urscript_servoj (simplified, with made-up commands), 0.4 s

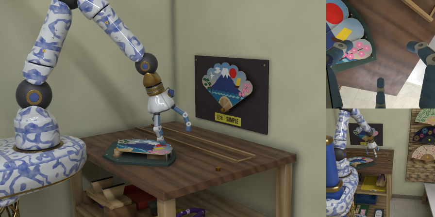R joints 19 17 -11 124 15 23 52, 448 -199 108, 28 -10 -96, -7 -99 9, 108, tips 0 -64 147, 53 31 147, -52 30 147. Torso joints 524. Base. Camera -391 -1358 473, 56 80 -19, 82 -58 -3
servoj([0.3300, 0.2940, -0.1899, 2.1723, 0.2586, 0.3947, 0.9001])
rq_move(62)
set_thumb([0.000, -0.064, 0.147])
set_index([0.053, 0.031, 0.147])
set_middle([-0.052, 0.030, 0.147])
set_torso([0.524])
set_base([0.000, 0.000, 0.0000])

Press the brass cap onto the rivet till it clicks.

servoj([0.5699, 0.3402, 0.0224, 2.1668, 0.1528, 0.2078, 0.2793])
rq_move(117)
set_thumb([0.000, -0.053, 0.146])
set_index([0.038, 0.021, 0.145])
set_middle([-0.035, 0.020, 0.143])
